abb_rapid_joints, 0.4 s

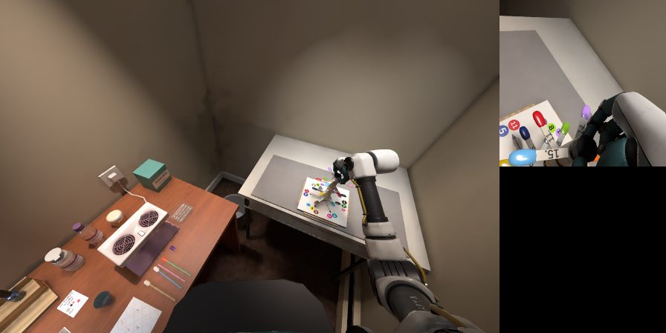R joints 22 29 97 29 -81 3, 535 -391 968, 0 1 -100, 100 0 0, 10, tips 18 29 106, 18 65 108, 7 43 65, -10 41 57, -21 40 53. Torso joints 411. Base. Camera 76 -7 1516, 70 -1 -72, -2 -100 0
MoveAbsJ [22.1,29.4,96.7,28.8,-80.7,3.3], vmax, fine, tool0;
g_MoveTo 9.7;
Set_thumb [17.5,29.3,106.2];
Set_index [17.7,64.5,107.8];
Set_middle [6.6,43.4,65.1];
Set_ring [-10.0,40.7,57.5];
Set_little [-21.3,40.3,52.6];
Set_torso [411.4];
Set_base [0.0,0.0,0.0];

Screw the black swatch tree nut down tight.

MoveAbsJ [25.7,14.9,92.5,-9.6,-89.3,37.6], vmax, fine, tool0;
g_MoveTo 0.0;
Set_thumb [18.5,38.0,102.2];
Set_index [19.7,55.1,103.3];
Set_middle [6.6,44.4,63.1];
Set_ring [-10.4,41.1,56.7];
Set_little [-21.3,41.3,51.6];
Set_base [-0.1,0.0,0.0];
